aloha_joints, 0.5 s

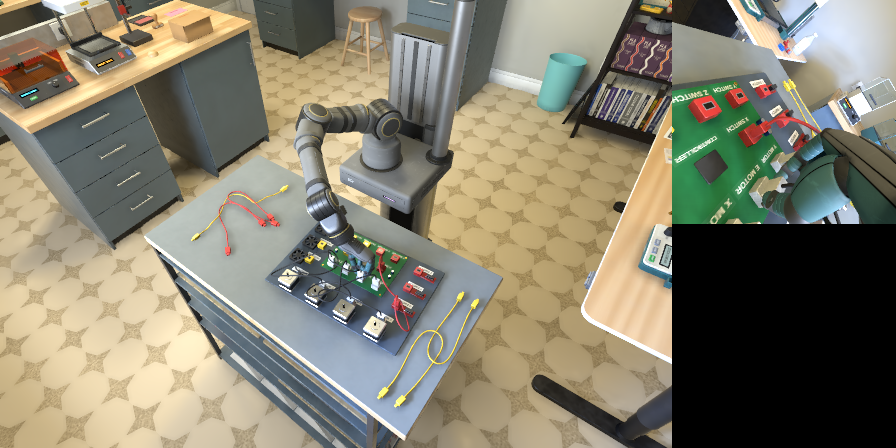R joints -153 -69 -102 81 -39 54 -63, 513 245 901, 13 4 -99, -15 99 2, 5, tips 13 27 103, 13 51 105, 5 38 53. Torso joints 506. Base. Camera 1014 614 1758, -51 -45 -73, -62 78 -5
[-2.671, -1.210, -1.776, 1.407, -0.673, 0.943, -1.092, 0.06, 0.013, 0.027, 0.103, 0.013, 0.051, 0.105, 0.005, 0.038, 0.053, 0.506, 0.000, 0.000, 0.000]

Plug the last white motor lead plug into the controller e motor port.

[-2.665, -1.199, -1.782, 1.422, -0.676, 0.921, -1.064, 0.00, 0.017, 0.056, 0.090, 0.019, 0.023, 0.090, 0.005, 0.038, 0.053, 0.506, 0.000, 0.000, 0.000]
